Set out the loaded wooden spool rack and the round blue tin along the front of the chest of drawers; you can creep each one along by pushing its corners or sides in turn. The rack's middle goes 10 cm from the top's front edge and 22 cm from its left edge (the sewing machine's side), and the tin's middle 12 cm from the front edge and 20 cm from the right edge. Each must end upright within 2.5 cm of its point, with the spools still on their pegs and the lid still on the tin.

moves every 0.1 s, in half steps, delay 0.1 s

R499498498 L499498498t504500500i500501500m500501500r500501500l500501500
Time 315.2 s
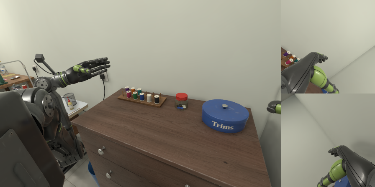C526 R554518290474496596588458522096t515488623i521606624m504606625r487607622l472604602e508595220 L457527385593486466468511406096t515512623i521394624m504394625r487393622l472396602e418607351

Lt517492501i501500500m500514501r500509502l500509505
R498498496 L500498496t517482502i501513503m500515501r499515503l497512506
Lt513468503i501514503m499514500r496515502l496513505
Lt508467500i500514503m499512500r497515501l497513505
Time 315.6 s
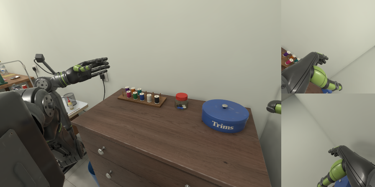C526 R554518290474496596588458522096t515488623i521606624m504606625r487607622l472604602e508595220 L457527385593486466468511406082t530501625i522401626m504407626r487404624l470405607e418607351

Lt505465495i500515501m500511500r499515500l498513504
Lt505466491i499515501m500510501r501514499l499513503
Lt504467486i499515500m500510500r502513499l499513502
Lt502470483i499512499m500510500r501512499l499511501
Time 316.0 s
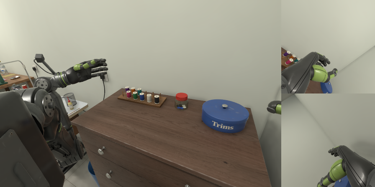C526 R554518289474496596588458522096t515488623i521606624m504606625r487607622l472604602e508595220 L457527385593486466468511406023t537458620i522420628m503419627r485422624l468422612e418607351

Lt500473480i500507499m501510500r501510499
Lt497476478i500505499m501510499r501510499l501505500
Lt497482480i500504499m500508499r501510499l502504500
Lm500505499r501508499l502504500
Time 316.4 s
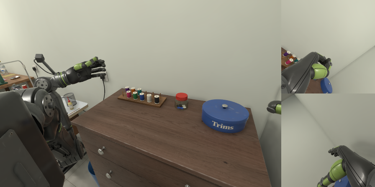C526 R554518290474496596588458522096t515488623i521606624m504606625r487607622l472604602e508595220 L457527385593486466468511406000t537425597i521430627m504432626r487435622l467432613e418607351

Lt498495493i500504498
Lt498497497
Lt500498497i500502499l499500500
L500496496t508498493l498496500
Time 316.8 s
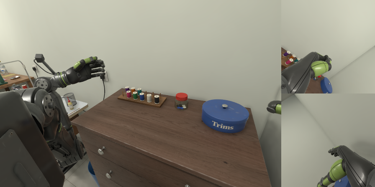C526 R554518290474496596588458522096t515488623i521606624m504606625r487607622l472604602e508595220 L457527385593486466468511406000t537418589i521434625m504435625r487441622l470434613e418607351

L499494494t509498493l500495500
L498496496t509498493l501495500
Lt508497493
Lt507496492l502498500
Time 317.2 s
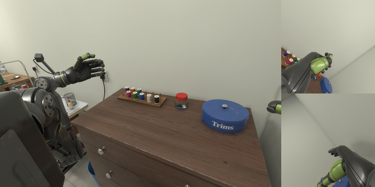C526 R554518290474496596588458522096t515488623i521606624m504606625r487607622l472604602e508595220 L456527385593486466468511406000t547416582i521434625m504435625r487441622l469429613e418607351

Lt505496492
L502498499501500502500t504497492l502499500
L509498505501498508500t502498494l502499500
L514498513502498514500
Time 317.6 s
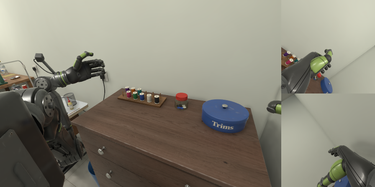C526 R554518290474496596588458522096t515488623i521606624m504606625r487607622l472604602e508595220 L457527385593488466468511406000t554411572i521434625m504435625r487441622l472428612e418607352

L523500523502496521500t500499498l502499500
L530502531501494528500t500499498e452468540
L537504536504492535500l502500500e442456547
L546508541506490541500t499500499l502499500e442444553
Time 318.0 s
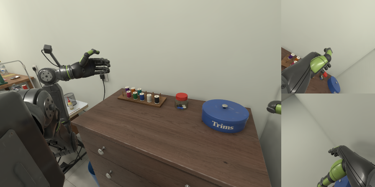C526 R554518290474496596588458522096t515488623i521606624m504606625r487607622l472604602e508595220 L463528392595505469469506405000t554410568i521434625m504435625r487441622l473427612e411602358

L554514545509488546500e444434558
R501500497 L561522546510488550500e450422562
L564530544514486553500l502499500e457412564
L566536544519486555500t499500499l502499500e468404563
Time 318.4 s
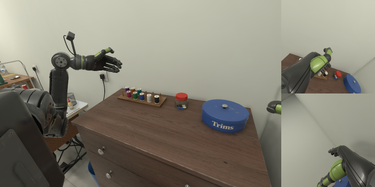C526 R554518290474496596588458522096t515488623i521606624m504606625r487607622l472604602e508595220 L475534402589540478475502403000t553410568i521434625m504435625r487441622l473428612e399587371

L567542541523488555500l502499500e482398560
L566548537528488556500l502500500e496396556
L562552533529490553500t502499501l502500500e511402552
L558556525530494550500l502501500e524408546
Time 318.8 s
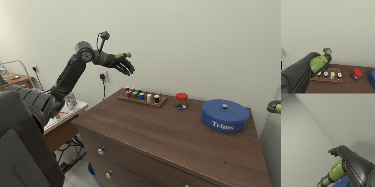C526 R554518290474496596588458522096t515488623i521606624m504606625r487607622l472604602e508595220 L488545412566575495481511402000t552410567i521434625m504435625r487441622l473427612e394566384

L554554520532498545500l502500500e532416539
L547552515532500541500l502500500e537426532
L539548510530502535500
L531542506526502530500
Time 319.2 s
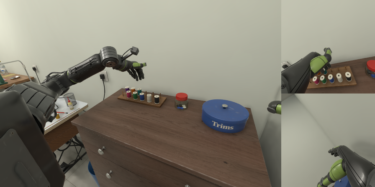C526 R554519290474496596588458522096t515488623i521606624m504606625r487607622l472604602e508595220 L499558417538591515477525406000t555409568i521434625m504435625r487441622l473427612e401548393

L525534502521504524500
L519524498515504515500l502500500
L510516498510504509500
L504506498506502504500l502501500
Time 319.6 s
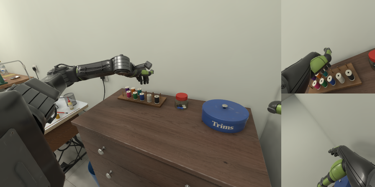C526 R555519290474496596588458522096t515488623i521606624m504606625r487607622l472604602e508595220 L504565419523593527469534411000t554409568i521434625m504435625r487441622l473427612e409539396

Ll502500500
hold
L498496496
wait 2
Ll502500500
Ll502501500
L501498497
L503498497500502500500l502500500
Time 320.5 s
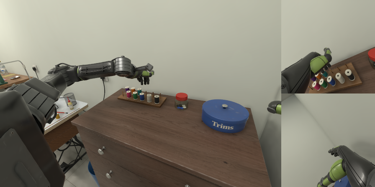C526 R554519290474496596588458522096t515488623i521606624m504606625r487607622l472604602e508595220 L504566419523593529469535412000t554409568i521434625m504435625r487442622l473428612e410538396

L503498497l502499500
L506498498500504500500l502499500
L507500497
L509500496502506499500
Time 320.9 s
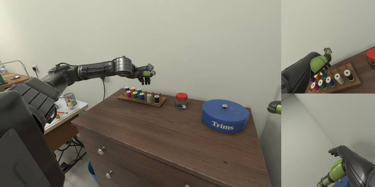C526 R554519290474496596588458522096t515488623i521606624m504606625r487607622l472604602e508595220 L506566419523593528467535412000t555409568i521434625m504435625r487442622l473427612e410538397

L512500497502506499500l502501500
L513500499501506502500
Re500502500 L514498496501508502500e507504501
L516498496502508499500l502500500e507504501
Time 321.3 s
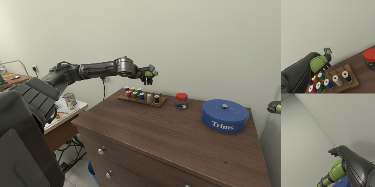C526 R554519290474496596588458522096t515488623i521606624m504606625r487607622l472604602e508595220 L509567419523593528462535414000t554409568i521434625m504435625r487442622l473428612e411537397

L516496497502508499500l502499500e506498499
L515500500503510501500e506496499
L517498499502510499500l502499500e504496500
L515498500502510499500l502499500e506496499
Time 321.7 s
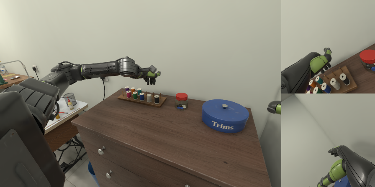C526 R554519290474496596588458522096t515488623i521606624m504606625r487607622l472604602e508595220 L512567419525593528457536418000t554409568i521434625m504435625r487442622l473428612e413537397

L516496502504510500500l502499500e503494503
L515494505504510500500l502500500e503494503
L513494505504508500500
L511494506504508500500
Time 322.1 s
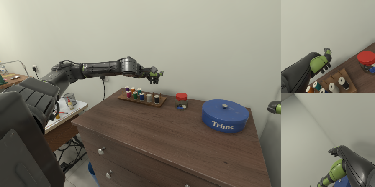C526 R554519290474496596588458522096t515488623i521606624m504606625r487607622l472604602e508595220 L516567420527592528451538422000t554409568i521434625m504435625r487442622l473427612e414536398

L510496509504510500500l502500500
L509494511507510501500e500500500
L506492515507508501500e497500499
L503492516506508499500l502500500e496506500
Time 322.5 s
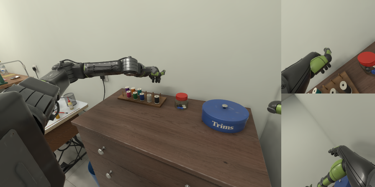C526 R554519290474496596588458522096t515488623i521606624m504606625r487607622l472604602e508595220 L519566423528591530445541427000t555409568i521434625m504435625r487442622l473427612e414535398

L500494520506506499500e492512497
Re503502501 L498494520506506499500l502501500e493468499
L494492522506506499500l502500500e490500498
L492494527507508501500e486502497
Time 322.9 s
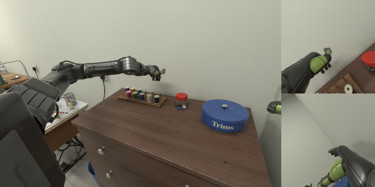C526 R554519290474496596588458522096t515488623i521606624m504606625r487607622l472604602e508596220 L519566427529590532442543431000t555409568i521434625m504435625r487442622l473428612e414536397

Re501500502 L488494533507506501500e485454495
Re501500502 L486496530506504499500e485450495
Re501500502 L485496526506504498500e482448494
Re501500502 L480502526504504498500l502500500e482446494
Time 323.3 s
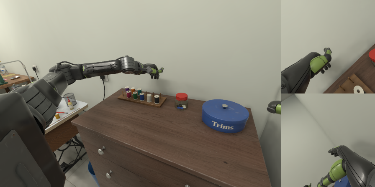C526 R554519290474496596588458522096t515488623i521606624m504606625r487607622l472604602e508595220 L517565434530589535439546435000t554409568i521434625m504435625r487442622l473427612e411537397

Re501500502 L480502524504504498500l502501500e481444495
Re501500502 L480504524504504498500e482442494
Re501500502 L480506524503504497500l502500500e482442494
Re501500502 L477508523l502499500e482442494
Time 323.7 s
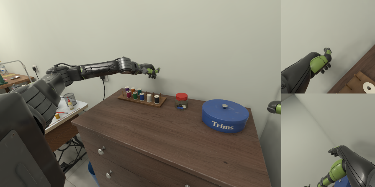C526 R554519290474496596588458522096t515488623i521606624m504606625r487607622l472604602e508595220 L514566440530588536437547438000t554409568i521434625m504435625r487442622l473428612e408538396

L478510520501504497500l502499500e483530490
L479510518l502499500e486562488
L483510516501502497500e501604482
L486518513501504497500l502500500
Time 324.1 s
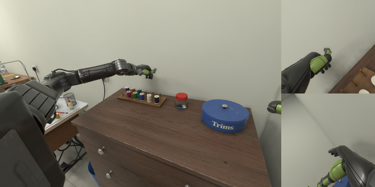C526 R554518290474496596588458522096t515488623i521606624m504606625r487607622l472604602e508595220 L509568445532587537437549439000t554409568i521434625m504435625r487442622l473427612e404544394

L489522511l502499500
L489516509498504496500l502499500
L486512508
L490512507499502498500
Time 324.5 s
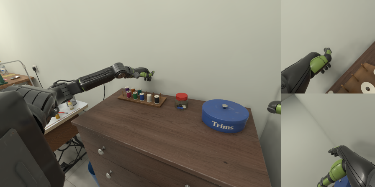C526 R555519290474496596588458522096t515488623i521606624m504606625r487607622l472604602e508595220 L507573448535587535436549441000t555409568i521434625m504435625r487442622l473427612e403557392

L492512506499502498500l502501500
L493514503499502498500l502502500
L494512501499502498500
L494510501499502498500l502500500
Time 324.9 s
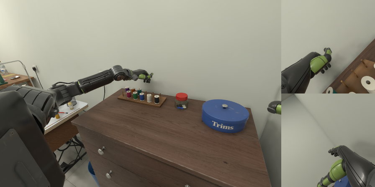C526 R554519290474496596588458522096t515488623i521606624m504606625r487607622l472604602e508595220 L505576450536587534436550441000t555409568i521434625m504435625r487442622l473428612e402559390

L496508500499502498500l502499500
L497506499499502498500
L497504499l502499500
L497502499l502499500
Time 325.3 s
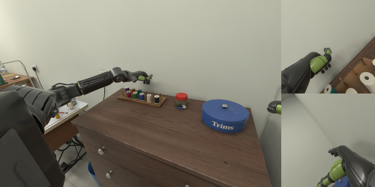C526 R554519290474496596588458522096t515488623i521606624m504606625r487607622l472604602e508595220 L505579450537587533436550442000t554409568i521434625m504435625r487442622l473428612e401560390

Ll502499500
L498498496
hold
Ll502501500
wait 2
Ll502500500
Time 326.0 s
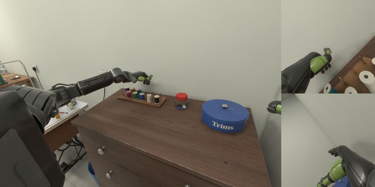C526 R554519290474496596588458522096t515488623i521606624m504606625r487607622l472604602e508595220 L505579450538587533436550442000t554409568i521434625m504435625r487442622l473428612e401560390

Ll502499500
L496498500l502499500
Ll502499500
Ll502499500
Ll502500500
Ll502500500
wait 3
L498508496499500498500
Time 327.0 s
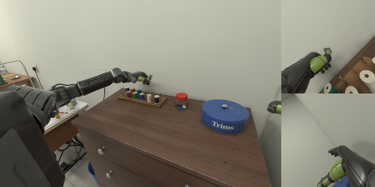C526 R554519290474496596588458522096t515488623i521606624m504606625r487607622l472604602e508595220 L504580450538587533436550442000t554409568i521434625m504435625r487442622l473427612e401560389

L500524496499498498500l502500500
L501540493500494500500l502501500
L501548493500492500500
L501544493499492498500l502500500
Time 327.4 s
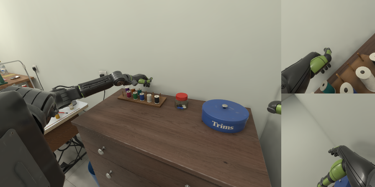C526 R554519290474496596588458522096t515488623i521606624m504606625r487607622l472604602e508595220 L505585450537587533437550440000t554409568i521434625m504435625r487442622l473428612e401563389

L501530493l502499500
L499514494l502499500
Ll502499500
hold
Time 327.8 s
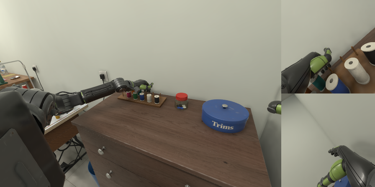C526 R554519290474496596588458522096t515488623i521606624m504606625r487607622l472604602e508595220 L505592449537587534440550438000t554409568i521434625m504435625r487442622l473428612e403569386

Ll502500500
Ll502499500
hold
L499494498l502499500
Ll502499500
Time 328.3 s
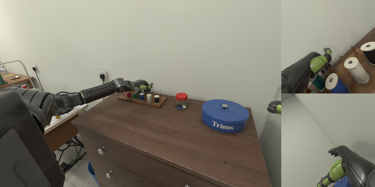C526 R554519290474496596588458522096t515488623i521606624m504606625r487607622l472604602e508595220 L505592449537587534440550438000t555409568i521434625m504435625r487442622l473427612e403569386

Ll502499500
L499496498l502500500
Ll502500500
Ll502501500
L499498498l502500500
L499502498
L498506496
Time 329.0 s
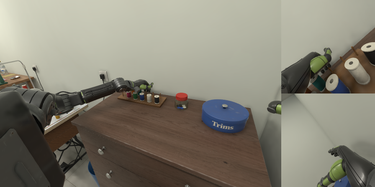C526 R554519290474496596588458522096t515488623i521606624m504606625r487607622l472604602e508595220 L505592450537587534440550438000t554409568i521434625m504435625r487442622l473427612e403568387

L498508496
L499506498l502500500
L499506498
L499506498l502501500
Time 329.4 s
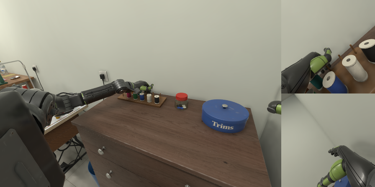C526 R554519290474496596588458522096t515488623i521606624m504606625r487607622l472604602e508595220 L505594449537587534440550438000t554409568i521434625m504435625r487441622l473427612e403570386

L497508497l502500500
L497508497
L498508496
L499506498
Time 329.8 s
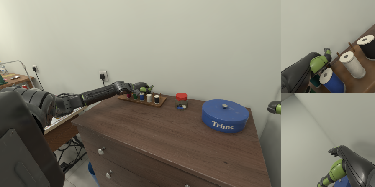C526 R554519290474496596588458522096t515488623i521606624m504606625r487607622l472604602e508595220 L505596449537586534440550438000t554409568i521434625m504435625r487441622l473427612e403571385

L499496498
hold
Lm500501500l502501500
hold
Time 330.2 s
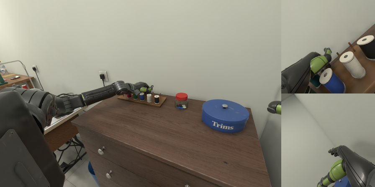C526 R554519290474496596588458522096t515488623i521606624m504606625r487607622l472604602e508595220 L505596450537587534440550438000t555409568i521434625m504435625r487441622l473427612e403571385

hold
Ll502500500
L498496494l502499500
L493496488500498500500m500499500l502499500
L487496479l502499500
L483494475501498502500m500499500
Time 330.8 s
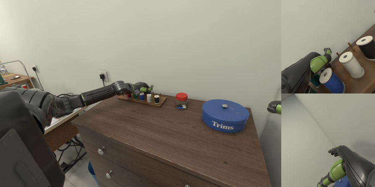C526 R554519290474496596588458522096t515488623i521606624m504606625r487607622l472604602e508595220 L505596449536587534440550437000t554409568i521434625m504435625r487442622l473427612e403572385

L479494470m500501500l502500500
L472496460m500501500l502499500
L466496451497500503500l502499500
L462494447495500504500i501502500
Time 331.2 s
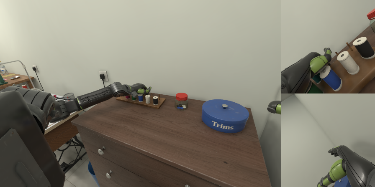C526 R554519290474496596588458522096t515488623i521606624m504606625r487607622l472604602e508595220 L500596442535587535440550437000t554409568i521433625m504435625r487441622l473427612e398575381

L461494445495500504500r500501499
L461494443493498505500r501502499l502501500
L461494445492498506500i500502500l502502500
L461494445490500507500i499501500
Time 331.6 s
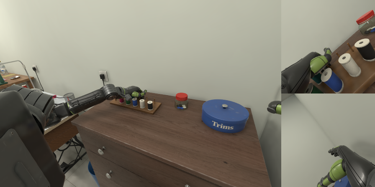C526 R554519290474496596588458522096t515488623i521606624m504606625r487607622l472604602e508595220 L492596431532589532439545435000t554409568i522434626m504435625r488441621l473427612e390577374

L461494445489500509500r500502499l502500500
L461494445489498509500i498499500r499501499e469488483
L463494444486498508500i498498499r499501500e471486484
L463494444486498508500i500499500r498500500l502499500
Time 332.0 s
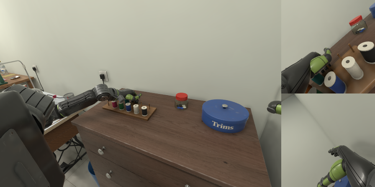C526 R554519290474496596588458522096t515488623i521606624m504606625r487607622l472604602e508595220 L483595419527593525437537431000t554409568i521435626m504435625r488442621l473428612e383576369

L462492447485498511500r499500501l502500500
L462494447483498511500i502501500
L465494448483498511500i502503500r501501501l502499500e488506481
L468494451485496511500i502504499r502502500l502499500e497516482
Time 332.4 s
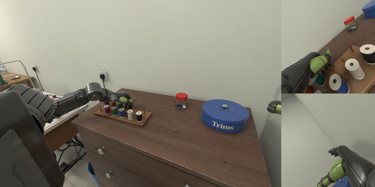C526 R554518290474496596588458522096t515488623i521606624m504606625r487607622l472604602e508595220 L475595407520597514436524427000t555409568i521433626m504436625r486441622l473428612e377574365

L474494459486498508500i501505499r502502499l502499500e497508488
L480496469488498507500i500504499r502502498
L486496482i498502499r501501498l502500500
L494496492i497500500r499500498l502499500
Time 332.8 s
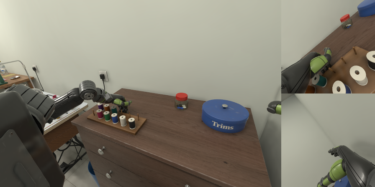C526 R554518290474496596588458522096t515488623i521606624m504606625r487607622l472604602e508595220 L469594398514599505437512424000t554409568i523436625m504436625r489442622l473427612e376576362

Li497497500r498499499l502499500
Li497495501r497498500l502499500
Li500497501r498499501
Li501499500r500500501l502500500
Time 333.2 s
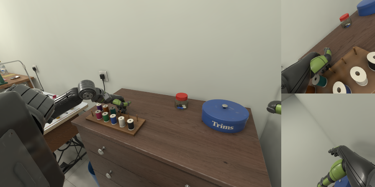C526 R554518290474496596588458522096t515488623i521606624m504606625r487607622l472604602e508595220 L468594397513599504437511424000t554409568i519434625m504436625r487441620l473427612e376575362

Li502501500
Ll502499500
L501498497i501501500
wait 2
L506484508l502499500
L512466519
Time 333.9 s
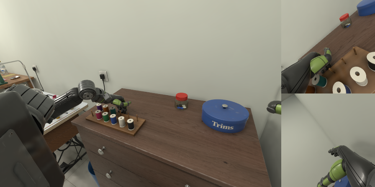C526 R554518290474496596588458522096t515488623i521606624m504606625r487607622l472604602e508595220 L468594397513599504437511424000t554409568i521434625m504436625r487441621l473428612e376575362

L516444522l502499500
L519430520l502501500
L538438519507500495500
L560456518515498489500l502500500
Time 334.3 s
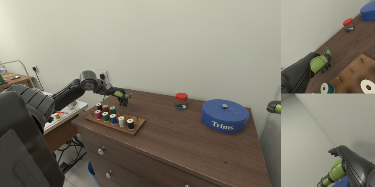C526 R554518290474496596588458522096t515488623i521606624m504606625r487607622l472604602e508595220 L471583401513599504436511424000t555409568i521434625m504436625r487441621l473427612e381572371

L579474518522500484500e538474545
L592484517524502479500e539472542
L597490520523504477500e542474539
L598492521523508477500l502500500e543476536
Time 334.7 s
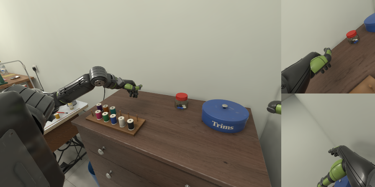C526 R554519290474496596588458522096t515488623i521606624m504606625r487607622l472604602e508595220 L488577406524596517439528426000t554409568i521434625m504436625r487441621l473427612e390566381

L596494522521512478500e545474533
L594494523518514477500l502501500e544472531
L593494526518518475500l502500500e542472528
L592496528516524476500e541468526
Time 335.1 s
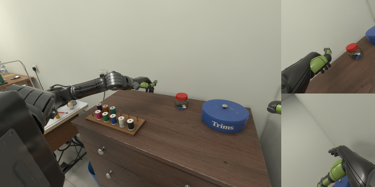C526 R554519290474496596588458522096t515488623i521606624m504606625r487607622l472604602e508595220 L510575412540587529440548436000t554409568i521434625m504436625r487441621l473427612e400559389

L583498528510528478500
L574498525507530482500
L561498522506532482500
L551496518503534486500l502500500
